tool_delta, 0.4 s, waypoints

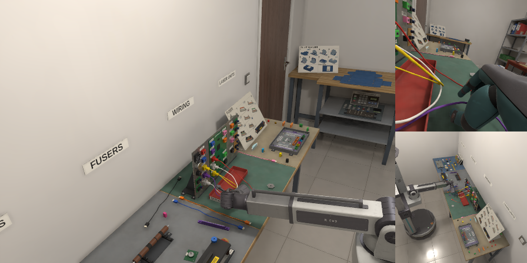R 156 1075 1263, -2 83 56, 81 -31 49, 10, tips 15 27 122, 15 68 123, 6 36 87, -9 31 78, -18 32 70. Base. Camera 1964, -3 47 88, 100 6 0

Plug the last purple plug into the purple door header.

R548537398547515493501t500500500i500500500m500500500r500500499l501500500 B500500500
